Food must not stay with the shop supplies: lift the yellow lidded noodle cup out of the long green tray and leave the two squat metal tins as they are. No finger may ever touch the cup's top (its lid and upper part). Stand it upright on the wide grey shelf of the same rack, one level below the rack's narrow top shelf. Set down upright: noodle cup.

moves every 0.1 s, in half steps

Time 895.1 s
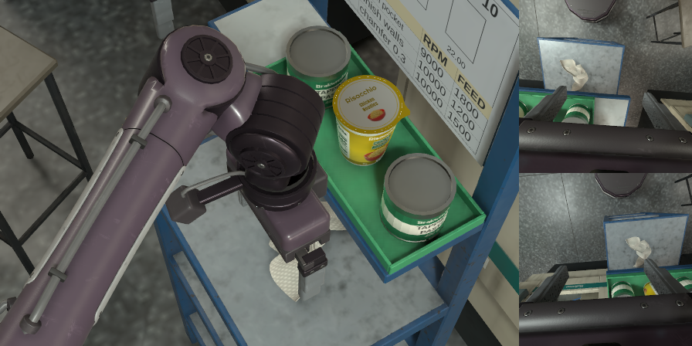C560 R499700346500600500450500587110e452638286 L458703432500600500450500587110e383641420

R497500498 L497500498
R499504502498496499500
R499510509495488497500e490494522
R502518518492474494500e484492535
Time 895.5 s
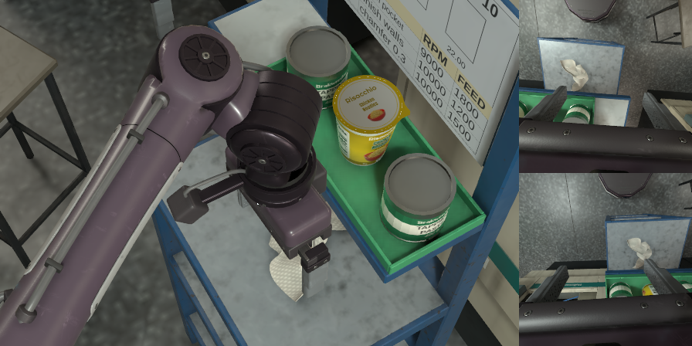C560 R500701348502600497444503583110e451638287 L458703431500600500450500587110e382641420

R504524527487462491500
R506528530482454488500 L497498501
R507528533481448485500
R511528531478444483500
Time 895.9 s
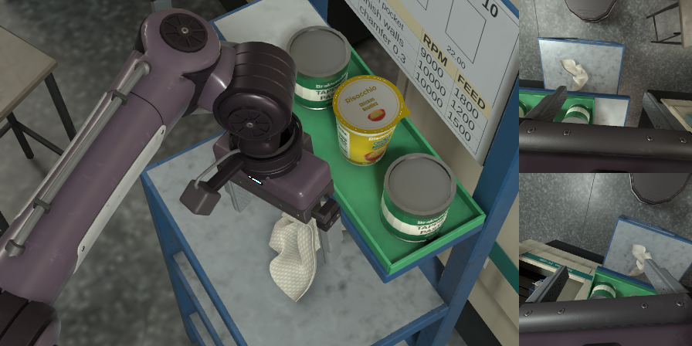C560 R502708355514598486419519556110e448637298 L458703432500600500450500587110e383641420

R511524527476444482500
R508522524476446482500e491504542
R507520522478448483500e505508532
R510518521478446483500e505508525
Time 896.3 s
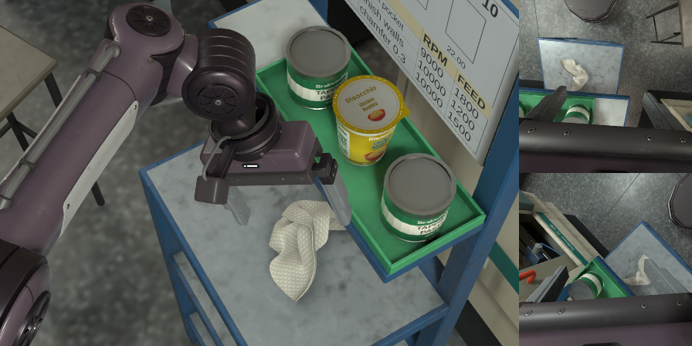C560 R504713361535591479408538514110e446637306 L458703432500600500450500587110e383641420

R510516521478446483500e507506519
R509516523478446483500e507506514
R509516523478444483500e504504508
R506516523479444484500e513506502
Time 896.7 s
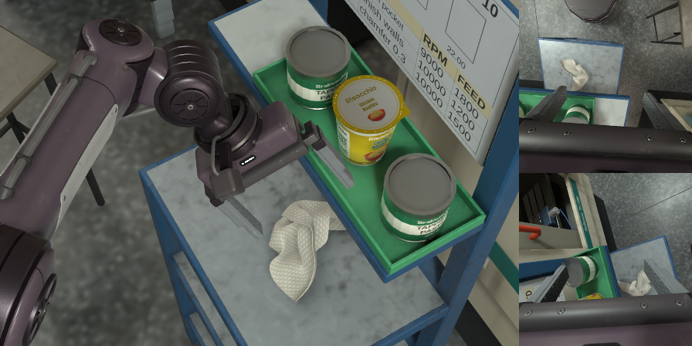C560 R506717367555582483418548468110e446638309 L458703432500600500450500587110e383641420

R505516525482444483500e527508496
R507518529481444482500e526510498
R508520532481444482500e528512502
R506522535481446482500e528514504
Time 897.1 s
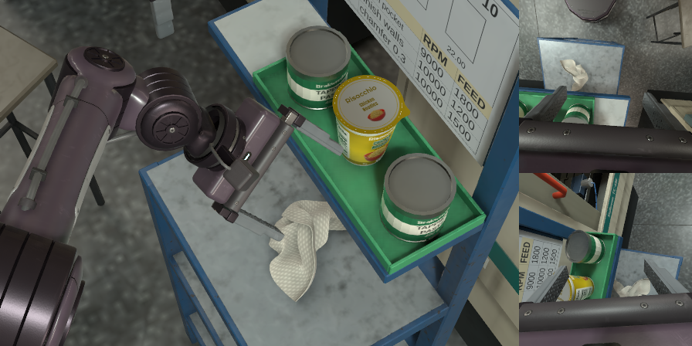C560 R508721374569572498447549431110e451640308 L458703432500600500450500587110e383641420

R505524539479446481500e531516508
R504526541476446479500e528518516
R503528545477448477500e533522519
R504530548477450477500e531526525
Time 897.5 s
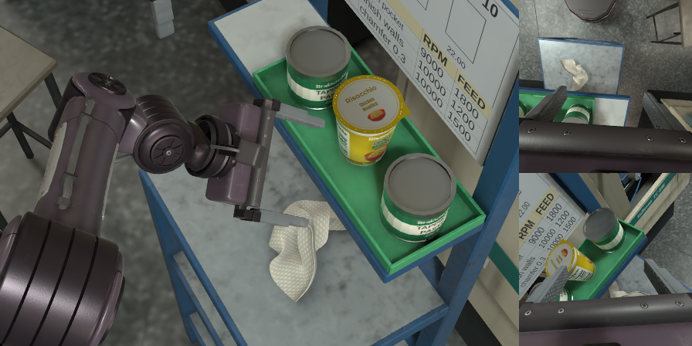C560 R509727384577562516488539409110e457643311 L458703432500600500450500587110e383641420

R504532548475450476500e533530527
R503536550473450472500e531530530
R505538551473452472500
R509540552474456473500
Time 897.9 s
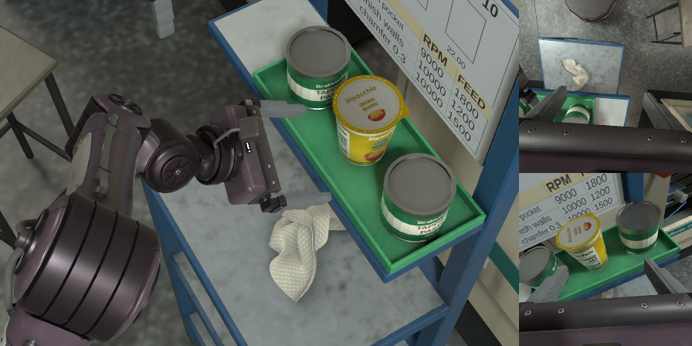C560 R511736396579551534529517406110e462649317 L458703432500600500450500587110e383641420

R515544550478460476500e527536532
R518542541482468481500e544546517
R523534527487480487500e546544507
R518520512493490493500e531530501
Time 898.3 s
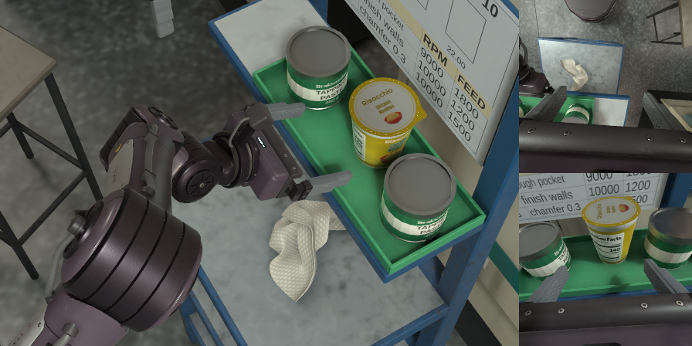C560 R515744405578546543549500413110e469658322 L458703432500600500450500587110e383641420

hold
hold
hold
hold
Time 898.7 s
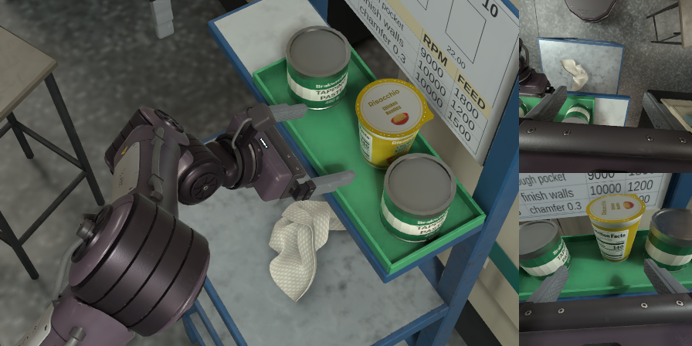C560 R515745405578545544550500413110e470659322 L458703432500600500450500587110e382641420

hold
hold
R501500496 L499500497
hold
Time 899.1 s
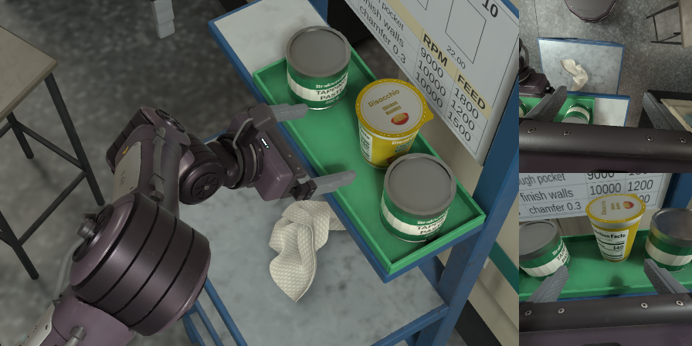C560 R516745405577545544549500413110e470659322 L458703432500600500450500587110e383641420

hold
hold
hold
R507498500500502500479e511510502
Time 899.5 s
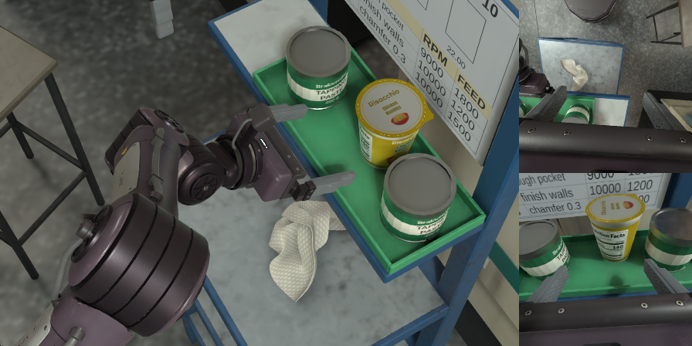C560 R516745405578545544549500413110e470659322 L458703432500600500450500587110e382641420

R517498504500506500500e518520505
R523498505500512500500e518530512
R527498506500518500500e511530524
R530500505500522500500
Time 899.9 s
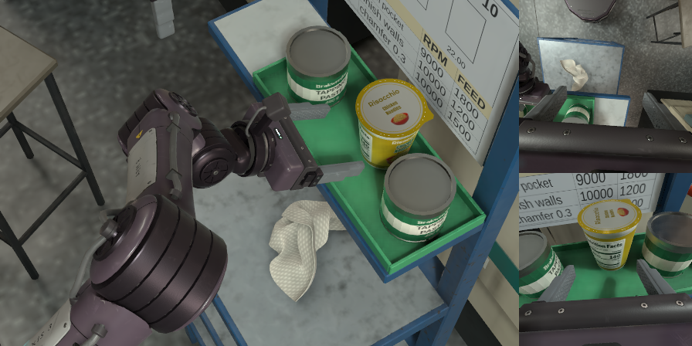C560 R522745407582546535539500408089e473664325 L459703432500600500450500587110e383641420

R529500507500524500500
R527502506500522500500
R528504504501520498500
R531506504501512498500e508534520
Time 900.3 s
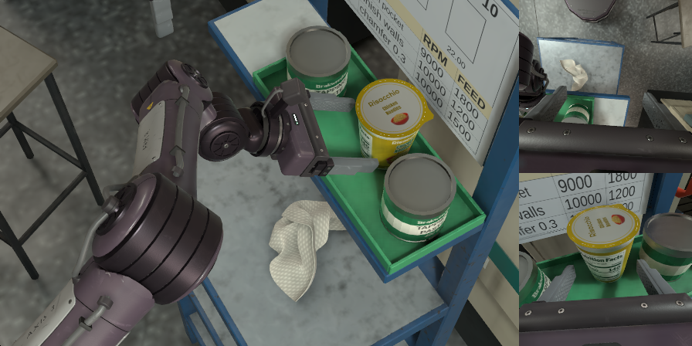C560 R528746409586545522525500403089e472669333 L458703432500600500450500587110e382641420

R533508505e521536504
R531510501
R524510499500500500500
R521508502
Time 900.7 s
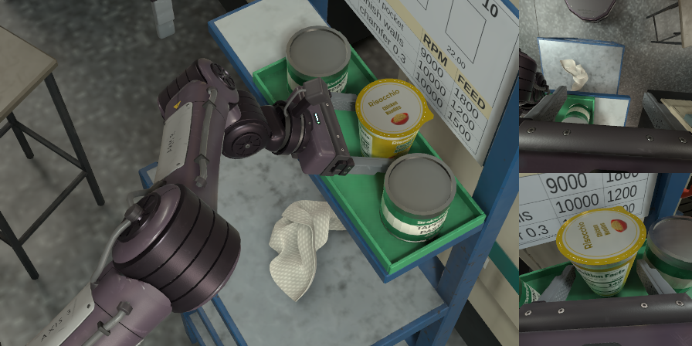C560 R535748410587545521524500403089e475675333 L459703432500600500450500587110e382641420

R517508504e513524502
R517508504e517528497
R516508501e514524497
R510504499
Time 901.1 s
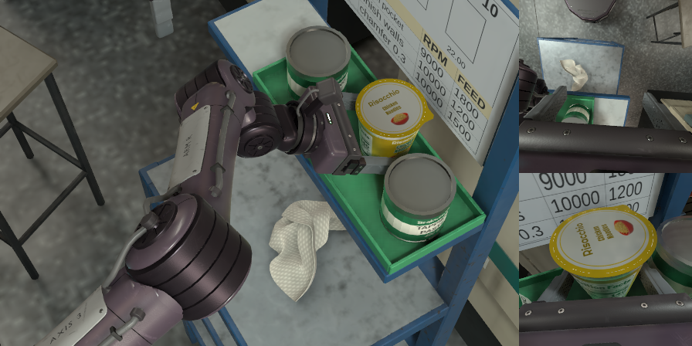C560 R539750412587545521524499403089e478679333 L458703432500600500450500587110e382641420

hold
hold
R496498495
R498498496500500500496
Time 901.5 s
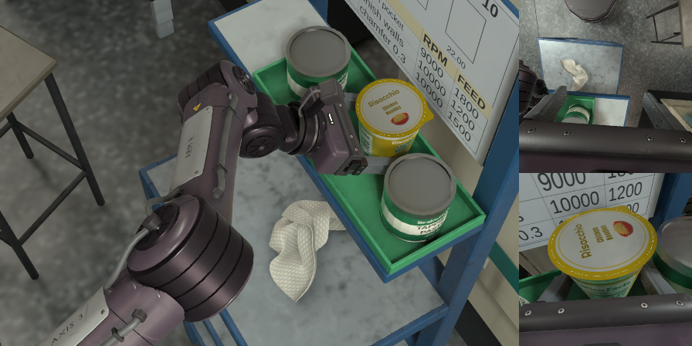C560 R539750411587545521524500403089e478679333 L458703432500600500450500587110e382641420

hold
hold
R498500496502500501496
hold
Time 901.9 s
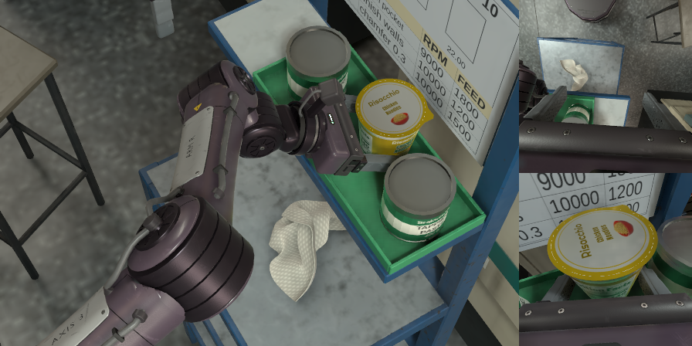C560 R539750412586546521524500403081e478679333 L458703432500600500450500587110e382641420

R498498496500500500496
hold
R499498497500500500496
hold
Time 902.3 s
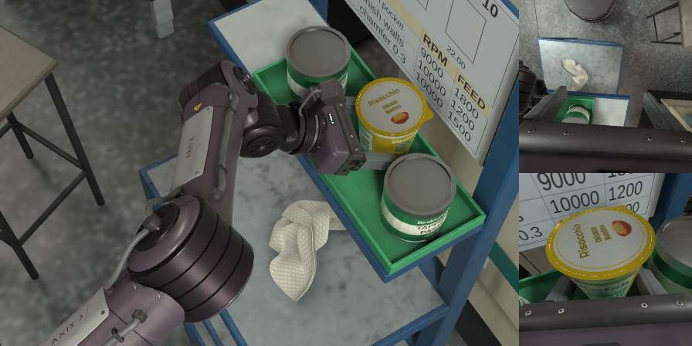C560 R539750412586546521524500403075e478679333 L458703432500600500450500587110e382641420

R498498496500500500496
hold
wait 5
R496498495
hold
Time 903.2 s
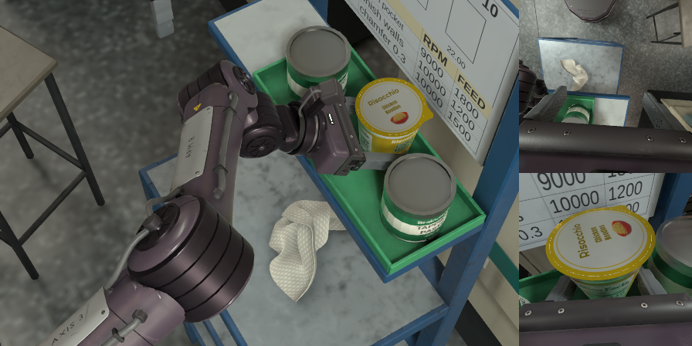C560 R539750411586546521524500403075e478679332 L458703432500600500450500587110e382641420

hold
hold
Re509516497
Re527538484
